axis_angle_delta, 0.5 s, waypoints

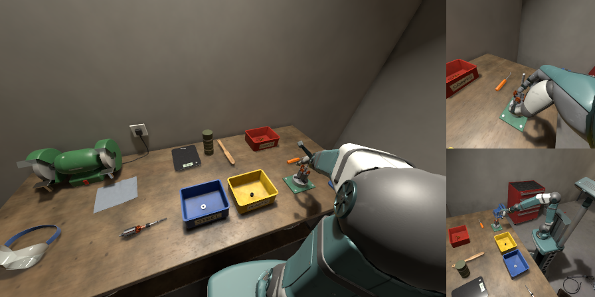R 478 -253 1110, 54 17 -83, 31 -95 1, 20, tips 15 22 125, 15 72 125, 6 43 74. Base. Camera 25 164 1597, 77 -8 -64, -10 -99 0

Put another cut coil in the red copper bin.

position: -1.5 -7.5 -5.5; rotation: 0.15 -0.05 -0.99 9.4; gripper: 2.0; thumb: 0.0 0.0 0.0; index: 0.0 0.0 0.0; middle: 0.0 0.0 0.0
base: 0.0 0.0 0.0
